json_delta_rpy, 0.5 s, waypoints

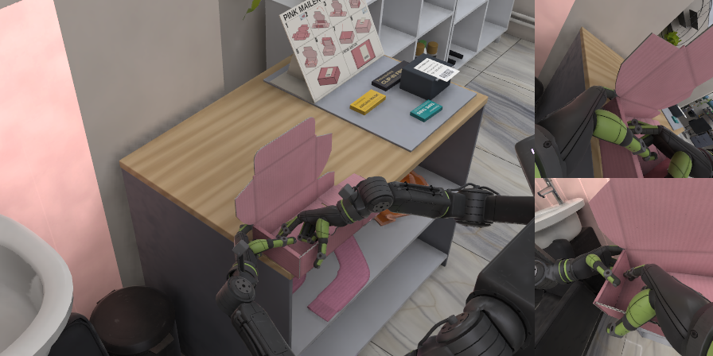R 507 139 37, -11 74 -66, 99 8 -8, 96, tips 15 -8 122, 23 106 124, 6 106 125, -10 40 66, -22 39 60. L 579 146 56, -8 -98 -15, -99 7 10, 96, tips 29 15 121, 24 -108 123, 6 -106 125, -10 -40 66, -22 -39 60. Base. Camera -188 911 1175, 54 -53 -66, -71 -71 -1

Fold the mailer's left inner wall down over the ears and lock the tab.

{"right": {"position": {"x": 10.8, "y": -5.4, "z": 21.6}, "rotation": {"roll": -6.6, "pitch": -3.4, "yaw": -0.4}, "thumb": {"thumb_x": -0.6, "thumb_y": 0.8, "thumb_z": -0.1}, "index": {"index_x": 0.1, "index_y": 0.0, "index_z": 0.3}, "middle": {"middle_x": 0.1, "middle_y": -1.1, "middle_z": 0.1}, "ring": {"ring_x": 0.0, "ring_y": 0.1, "ring_z": 0.1}, "little": {"little_x": 0.2, "little_y": 0.0, "little_z": 0.1}}, "left": {"position": {"x": -1.5, "y": -2.9, "z": -8.5}, "rotation": {"roll": -0.2, "pitch": -0.8, "yaw": -0.5}, "grip": 0.95, "thumb": {"thumb_x": -15.6, "thumb_y": -7.8, "thumb_z": 1.2}, "index": {"index_x": 0.7, "index_y": -1.5, "index_z": -1.4}, "middle": {"middle_x": -0.1, "middle_y": 0.5, "middle_z": -0.4}, "ring": {"ring_x": 0.1, "ring_y": 0.4, "ring_z": -0.2}, "little": {"little_x": 0.7, "little_y": 0.0, "little_z": -0.3}}, "base": {"forward": 0.4, "left": -0.1, "turn_left": 0.0}}
